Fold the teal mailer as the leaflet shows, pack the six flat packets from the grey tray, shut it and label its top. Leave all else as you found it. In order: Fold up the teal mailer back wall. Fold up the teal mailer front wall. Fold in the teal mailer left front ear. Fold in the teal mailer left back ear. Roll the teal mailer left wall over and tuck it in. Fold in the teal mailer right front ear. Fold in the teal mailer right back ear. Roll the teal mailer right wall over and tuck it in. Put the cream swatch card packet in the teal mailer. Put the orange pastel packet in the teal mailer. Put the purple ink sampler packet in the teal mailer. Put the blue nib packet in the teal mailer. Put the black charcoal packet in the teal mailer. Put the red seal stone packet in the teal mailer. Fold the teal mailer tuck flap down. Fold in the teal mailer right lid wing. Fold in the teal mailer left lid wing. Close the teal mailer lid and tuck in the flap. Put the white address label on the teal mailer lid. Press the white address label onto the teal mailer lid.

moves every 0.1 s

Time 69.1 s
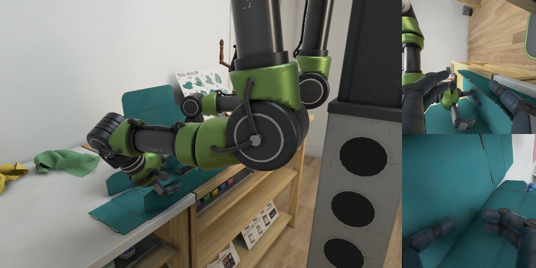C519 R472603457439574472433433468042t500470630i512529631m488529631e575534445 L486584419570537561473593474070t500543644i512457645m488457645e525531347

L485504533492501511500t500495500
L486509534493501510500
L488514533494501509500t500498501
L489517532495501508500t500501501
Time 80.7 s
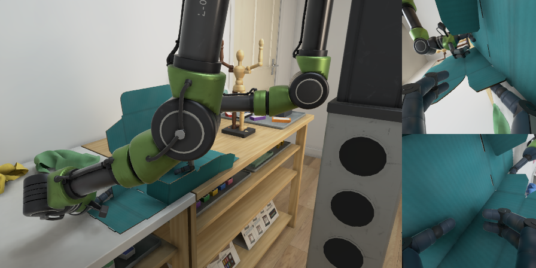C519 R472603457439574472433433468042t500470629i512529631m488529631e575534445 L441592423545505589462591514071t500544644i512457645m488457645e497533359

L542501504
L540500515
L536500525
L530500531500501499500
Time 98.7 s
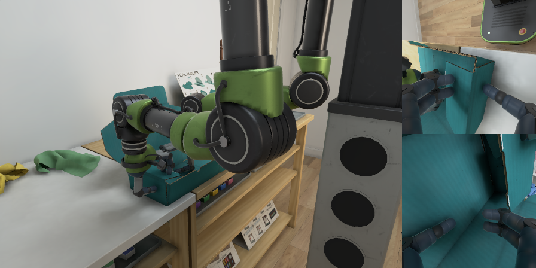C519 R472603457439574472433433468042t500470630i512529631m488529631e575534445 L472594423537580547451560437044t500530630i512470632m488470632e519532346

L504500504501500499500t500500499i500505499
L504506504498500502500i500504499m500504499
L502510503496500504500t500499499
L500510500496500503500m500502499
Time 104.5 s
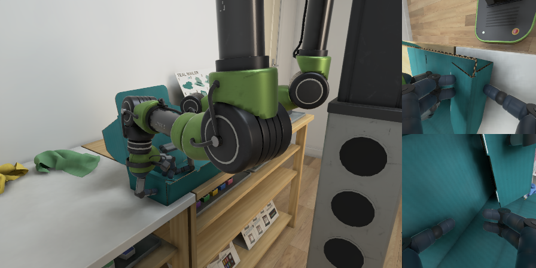C519 R472603457439574472433433468043t500469629i512529631m488529631e575534445 L472598424532585541447553433042t500531629i512472631m488472630e517532346

L497502496502500498500i500503499m500501500
L497497497505500495500m500501501
Rt500482505 L500496500505500496500
L502497504
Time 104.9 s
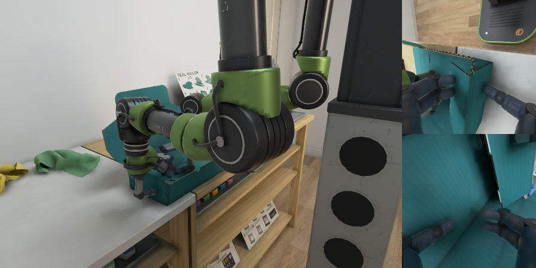C519 R472603457439574472433433468042t500470629i512529631m488529631e575534445 L472597423535582544449557435041t500530630i512472631m488471631e518532346

L503504505498500502500
L503510504494500505500m500499500
L501510503494500505500
L501508501496500503500i500501500
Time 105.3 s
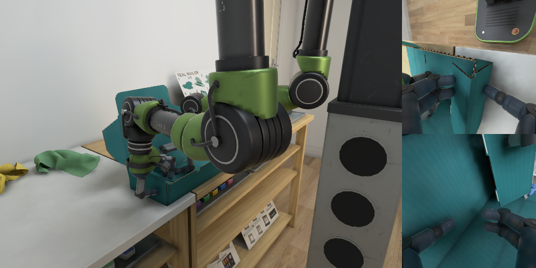C519 R472603457439574472433433468042t500470629i512529631m488529631e575534445 L472598424532586541447552433041t500530629i512472630m488471631e517532346

L500506501
Lt500500501i500502501
hold
hold
L501508501497500502500
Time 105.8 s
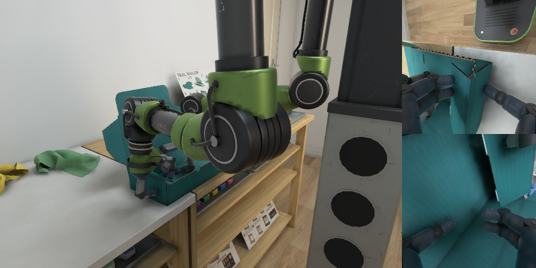C519 R472603457439574472433433468042t500470629i512529631m488529631e575534445 L472598424531586540447551432043t500530629i512470630m488470631e516532346

L501510501495500503500m500502500
L499509499496500503500i500504501
L498507497498500501500i500505501
L497501496503500497500i500506501
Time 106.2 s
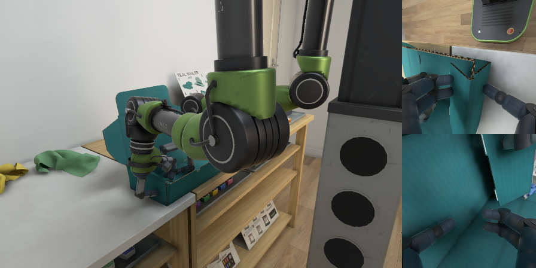C519 R472603457439574472433433468042t500470629i512529631m488529631e575534445 L472599423529588538446548431045t500530630i512468631m488468631e516533346

L498497497506500495500m500505500
L500496500506500495500i500508500m500506499
L503498503503500498500
L503504504497500502500i500507498m500504498
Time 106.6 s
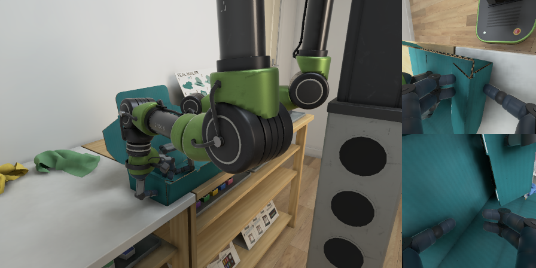C519 R472603457439574472433433468042t500470629i512529631m488529631e575534445 L472598424533584543448554434042t500531630i512472632m488472631e517532346

L502510504493500506500i500505498
L500511500493500505500i500504498
L497508497497500502500
L497502496502500497500t500498500
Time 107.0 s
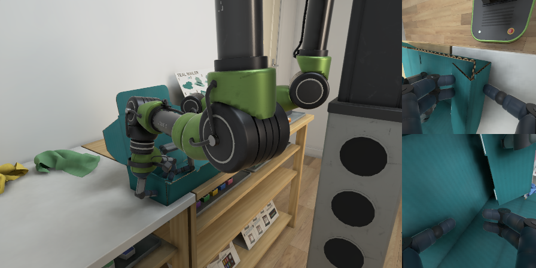C519 R472603457439574472433433468042t500470629i512529631m488529631e575534445 L472599423530588538446548431043t500530630i512471630m488471629e516532346

L497497497506500495500i500505500m500502501
Rt500481505 L500496500506500495500
L502498503503500498500
L503504504497500502500
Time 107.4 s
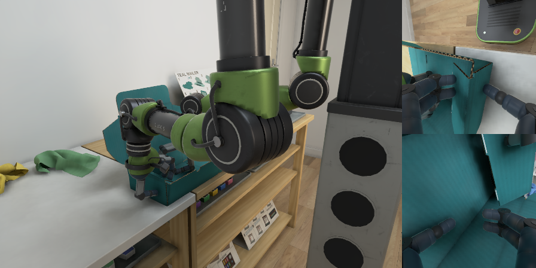C519 R472603457439574472433433468042t500470629i512529631m488529631e575534445 L472598423533584543448554434041t500531630i512473631m488472630e517532345

L503510504492500506500
L501511503493500506500t500498499m500499500
L500509501i500502499
L500508500498500501500m500499500
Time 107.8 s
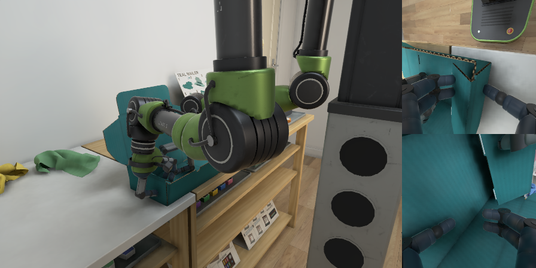C519 R472603457439574472433433468042t500470629i512529631m488529631e575534445 L472600424528588537445547430042t500530629i512471630m488471630e516533346

hold
Lt500499501
Li500504501
Li500505501
Lt500499501m500502501
L501506501498500501500
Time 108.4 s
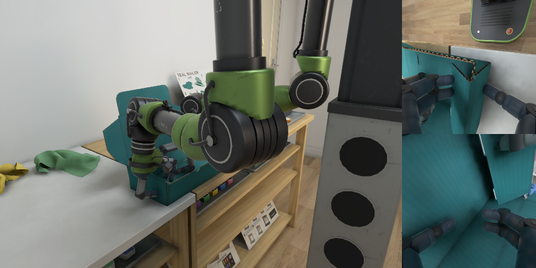C519 R472603457439574472433433468042t500470629i512529631m488529631e575534445 L472600424528589537445546430043t500530629i512470630m488469631e515533346

L501509501496500502500i500506501
L500510500496500503500m500503500
L499509498
L498504496501500499500i500507500m500504500
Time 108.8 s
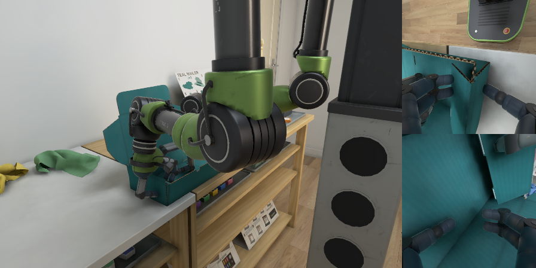C519 R472603457439574472433433468042t500470629i512529631m488529631e575534445 L472601424526590534444543429044t500530629i512469631m488469631e515533346

L498498496506500495500i500508500m500505500
L499496498507500494500t500500501
L502496501505500495500i500509499m500506499
L503502504500500500500i500508498
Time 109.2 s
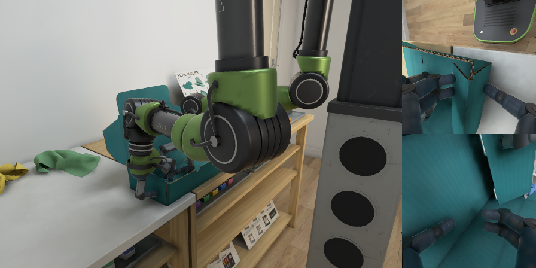C519 R472603457439574472433433468042t500470629i512529631m488529631e575534445 L472599423531586540447551432043t500531631i512472632m488472631e517533346

L503509504494500505500m500504498
L501512502492500506500t500498499i500505497
L499510498t500497499m500502499
L497506496499500500500m500501500
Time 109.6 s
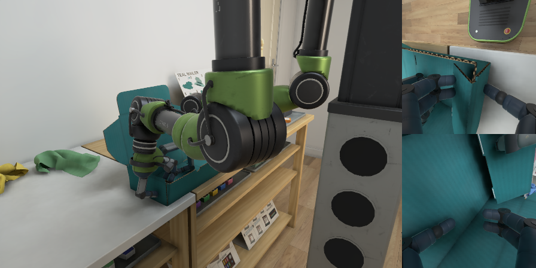C519 R472603457439574472433433468042t500470630i512529631m488529631e575534445 L472600424527590535445544429042t500531630i512472629m488472630e515533346

L497499496505500495500i500505500
L498496498507500494500i500505500
L501496501
L503501503500500500500
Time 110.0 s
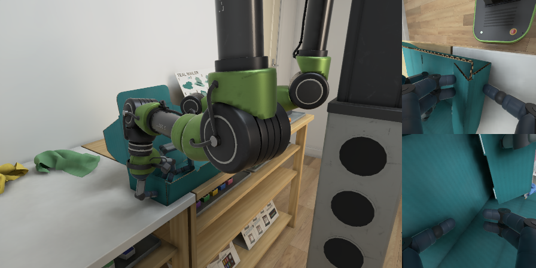C519 R472603457439574472433433468042t500470629i512529631m488529631e575534445 L472599423531586540447551432041t500531630i512473631m488472630e516533346

L503509504494500505500
L502512503492500507500i500503499m500501500
Lt500498499m500500501
L500509501497500502500t500498500i500503500
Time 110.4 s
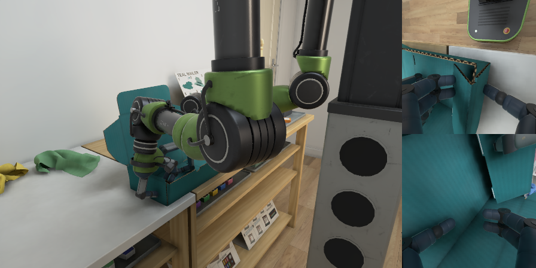C519 R472603457439574472433433468042t500470630i512529631m488529631e575534445 L472601424526590534444543429041t500530629i512472630m488472630e515533346

Li500503500m500500501
L500507500m500501500
Li500504501
Lt500499501
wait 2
Lt500499501
Lm500503500
L499506499i500506500
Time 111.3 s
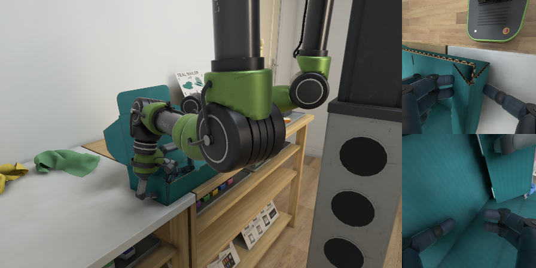C519 R472603457439574472433433468042t500470630i512529631m488529631e575534445 L472601424526591534444542429043t500530629i512470631m488470631e515533346

L498504497t500499501
L498499497503500497500m500504500
L498494497507500494500
L500494500507500494500i500507499
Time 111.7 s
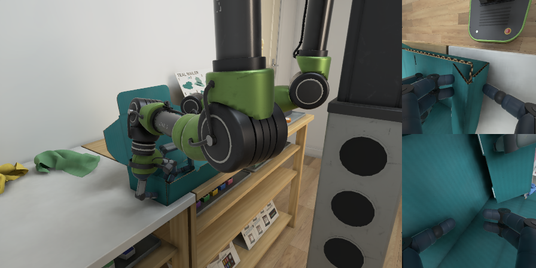C519 R472603457439574472433433468042t500470629i512529631m488529631e575534445 L472601423528589537446546430043t500530630i512470632m488470631e516533346

L502497503504500497500
L503505504497500502500t500499499i500505498m500503498
L502511504493500506500
L500511501493500505500i500503498m500501499
